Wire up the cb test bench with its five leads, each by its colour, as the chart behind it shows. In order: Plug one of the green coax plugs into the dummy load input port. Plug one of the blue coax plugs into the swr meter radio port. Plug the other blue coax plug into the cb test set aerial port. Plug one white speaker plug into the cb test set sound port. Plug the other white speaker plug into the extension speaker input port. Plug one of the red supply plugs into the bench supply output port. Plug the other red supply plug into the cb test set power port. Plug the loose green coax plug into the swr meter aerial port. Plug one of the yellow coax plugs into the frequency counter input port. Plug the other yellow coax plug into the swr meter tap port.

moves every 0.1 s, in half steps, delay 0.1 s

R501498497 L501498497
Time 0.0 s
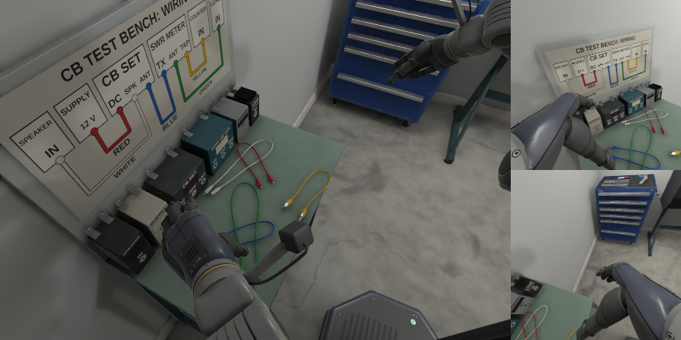C553 R587605407436576506543530585096t515488623i521606624m504606625r487607622l472604602e674597393 L487604303507584553578529444096t515512623i521394624m504394625r487393622l472396602e526641241

Lm500502500
Li498500500m500519499r500511501l500502501
Li496500500m500544485r500542494l502524507
Li495500500m502556462r502564467l506554496
Lm502543456r503552448l507562468
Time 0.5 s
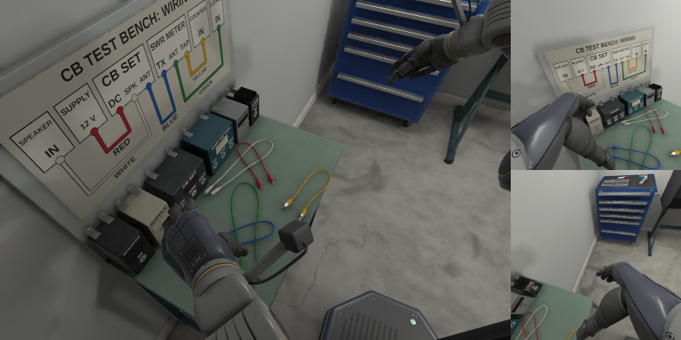C553 R587605407436576506543530585096t515488623i521606624m504606625r487607622l472604602e674597393 L487604303507584553578529444087t515512623i518395624m504426618r487421621l473409608e526641241

Li498500500m502519468r502524454l504539454
Lm501505486r501504475l502513462
Lm500501494l500499483
Lm500500495r500500498
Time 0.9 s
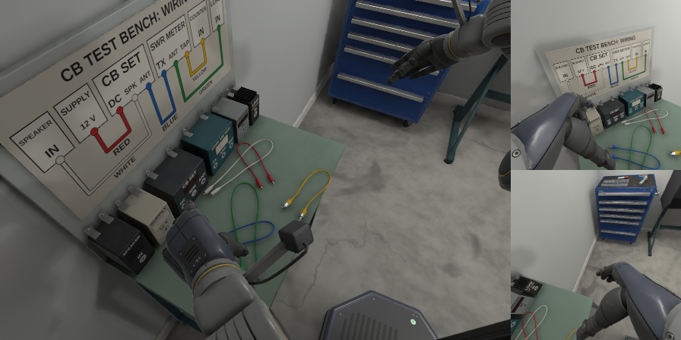C553 R587605407436576506543530585096t515488623i521606624m504606625r487607622l472604602e674597393 L487604303507584553578529444072t515512623i516395624m506457579r490460569l478461563e526640241

Rm500498500 Lr500500498
Ri498500500m500481499r500489501l500498501 Ll501500499
Ri496500500m500456485r500458494l502476507
Ri495500500m502444462r502436467l506446496
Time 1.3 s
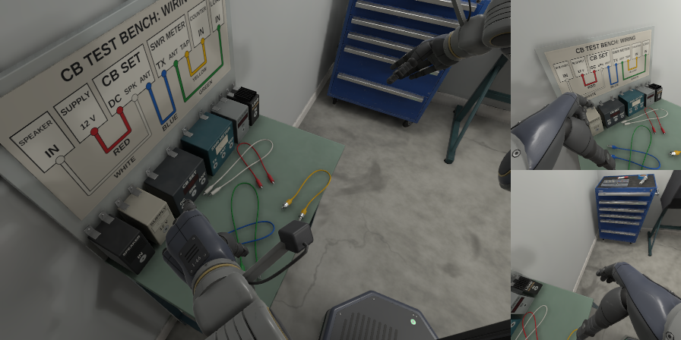C553 R587605407436576506543530585096t515488623i520606624m504595625r487600622l472603603e674597393 L487604303507584553578529444072t515512623i516395624m506456574r490460566l479461560e526641241

Rm502457456r503448447l507438468
Ri498500500m502481468r502476454l504461454
Rm501495486r501496475l502487462
Rm500499493r500500493l500501483
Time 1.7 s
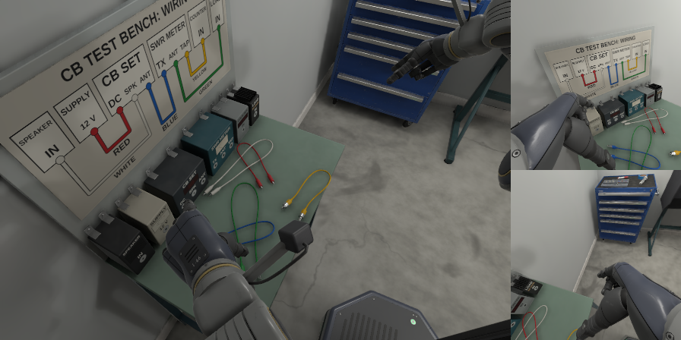C553 R587605407436576506543530585071t515488623i516604624m506544580r490540571l478538570e674597393 L487604303507584553578529444072t515512623i516395624m506456574r490460566l479461560e526641241

Rm500500495
R501494497r500500498l501500498 L501496497
R501484497e498484501 L501484497e500486500
R501468497e500468500 L503468497e502470499
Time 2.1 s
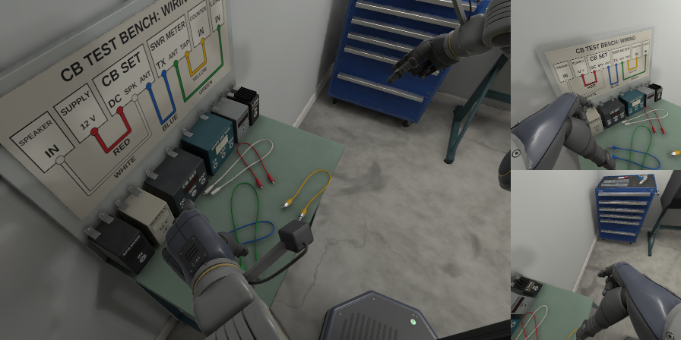C553 R587604407436576506543530585072t515488623i516605624m506544575r490540567l479539560e674597393 L487604303507584553578529444072t515512623i516395624m506456574r490460566l479461560e526640241

R503454497e498456501 L503454497e500458500
R503446497e494452502 L503448497e496450501
R501450497e496454501 L501452497e496454501
R501458497e498460501 L501458497e498460501
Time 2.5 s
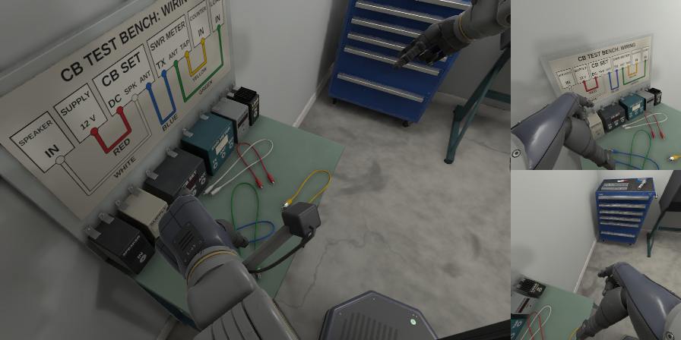C553 R587594407436576506543530585072t515488623i516605624m506544574r490540566l479539560e673588393 L487594303507584553577529444072t515512623i516395624m506456574r490460566l479461560e525631241

R501466497e498466501 L501464497e502464499
R501458497e498460501 L501458497e500460500
R501458497e498460501 L501458497e500460500
R503460497e498462501 L501462497e503462501
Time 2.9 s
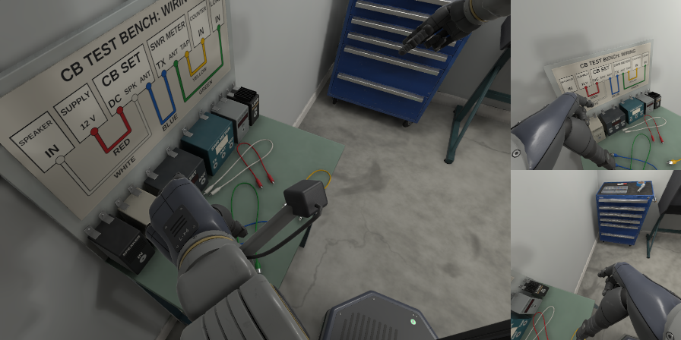C553 R587585407436576506543530585072t515488623i516605624m506544574r490540566l479539560e673580393 L487585303507584553578529444072t515512623i516395624m506456574r490460566l479461560e525623241

R501460497e498460501 L501460497e503462501
R501464497e500460500 L501462497e502464499
R501474497e502470499 L503474497e506474498
hold
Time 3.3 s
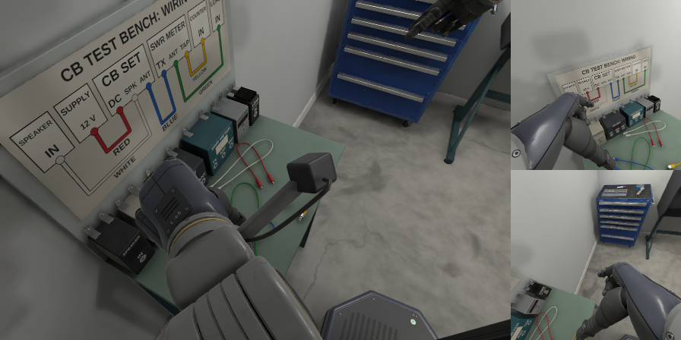C553 R587578407436576506543530585072t515488623i516605624m506544574r490540566l479539560e673571393 L487577303507584553578529444072t515512623i516395624m506456574r490460566l479461560e525614242

hold
hold
hold
hold
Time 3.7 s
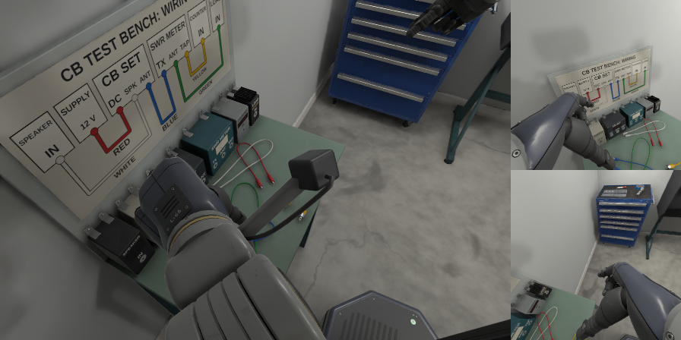C553 R587577407436576506543530585072t515488623i516605624m506544574r490540566l479539560e674569393 L487577303507584553578529444072t515512623i516395624m506456574r490460566l479461560e526613241

L501498497 B501501500
B508504498
B520511494
B532518491
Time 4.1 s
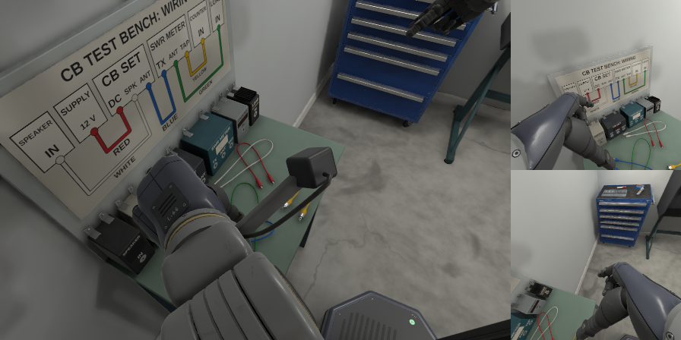C553 R587577407435576506543530585072t515488623i516605624m506544574r490540566l479539560e673569393 L486576304507584553577529444072t515512623i516395624m506456574r490460566l479461560e524613241

B541523488
B547525487
B548526487
B544524488
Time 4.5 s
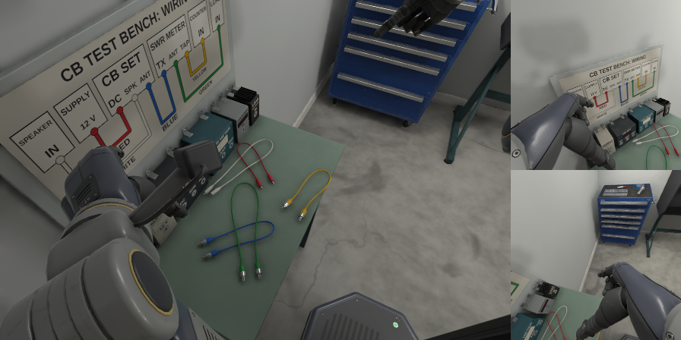C553 R568577406436577508547530583072t515488623i516605624m506544574r490540566l479539560e657569390 L464577307509584553575529441072t515512623i516395624m506456574r490460566l479461560e504613243

B536519489
B525514492
B513507496
hold
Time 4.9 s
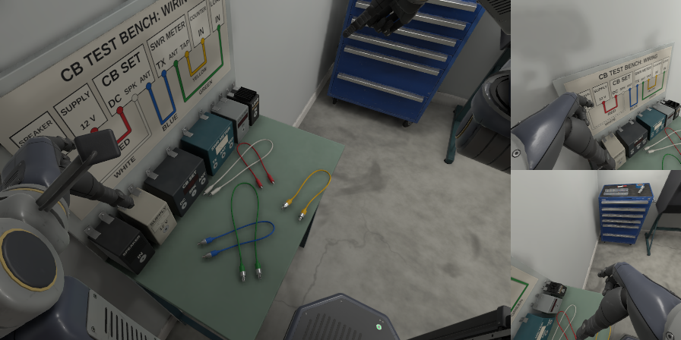C553 R556577407437577510549530582072t515488623i516605624m506544574r490540566l479539560e643569387 L448577310511584553573529439072t515512623i516395624m506456574r490460566l479461560e485613246

hold
hold
hold
hold
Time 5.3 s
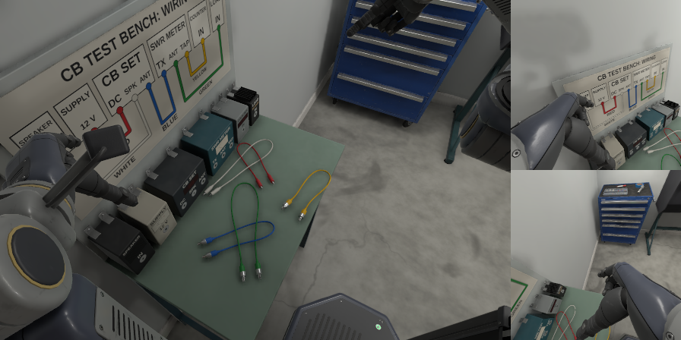C553 R558577407436576510549530582072t515488623i516605624m506544574r490540566l479539560e643569387 L451576311511584553573529439072t515512623i516395624m506456574r490460566l479461560e484613246

hold
hold
hold
hold
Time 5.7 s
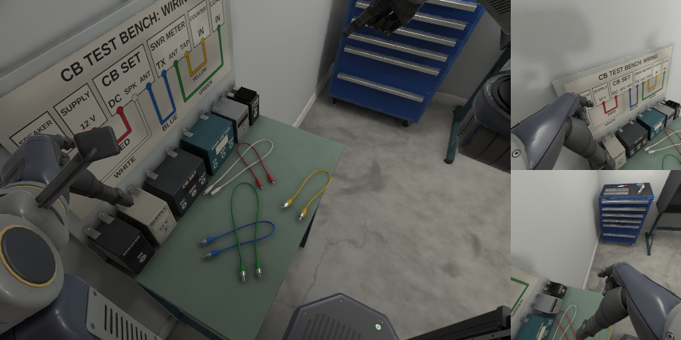C553 R556577407436577510549530582072t515488623i516605624m506544574r490540566l479539560e642569387 L449577311511584553573529439072t515512623i516395624m506456574r490460566l479461560e484613246

R502500495500498500500t500501500i500499500 L504502499t500499500i500501500
R493506488500492500500t500509501i499491501 L505516509499500496500t500491501i499509501
R485514478500484500500t500511501i499489501 L512534521496498491500t500489501i499511501
R476526466499474498500t500514500i500490501 L520552535492498486500t500486500i500515497
